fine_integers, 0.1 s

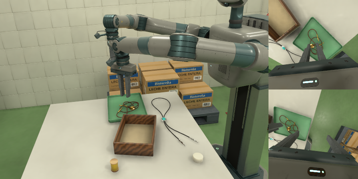R 659 -228 185, 0 0 -100, 0 -100 0, 128. L 656 -20 107, 0 0 -100, 65 -76 0, 26. Camera 882 1046 651, -22 -87 -43, -96 27 -5
65919,-22805,18528,31415,-14,-40,12800,65637,-2047,10727,-29450,-10844,11,2556

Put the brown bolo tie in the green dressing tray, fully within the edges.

65914,-22808,18534,31406,-16,-20,12800,64598,-2021,15531,-29431,-10837,36,2556
